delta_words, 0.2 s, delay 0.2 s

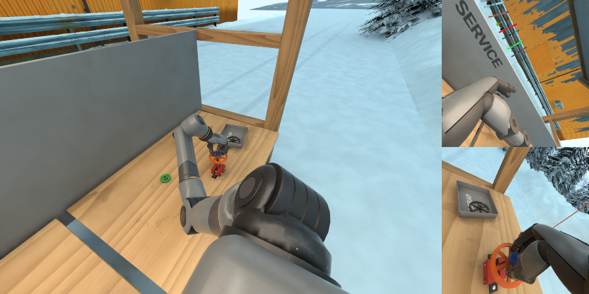R -15 565 622, -1 100 -1, 93 1 37, 30, tips 15 23 124, 25 68 124, 6 70 125, -14 43 56. L -577 77 -137, 18 -10 98, 93 -30 -20, 96, tips 17 13 122, 29 -106 123, 6 -107 125, -18 -107 121. Base. Head -62 41. Camera 705, 0 65 76, 100 0 0

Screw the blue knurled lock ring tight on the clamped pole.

R left 1 near 2 ccw 52 tipleft 1 open 1t501500500i500502501m500501500r500497509 L right 1t500500500 B500500500
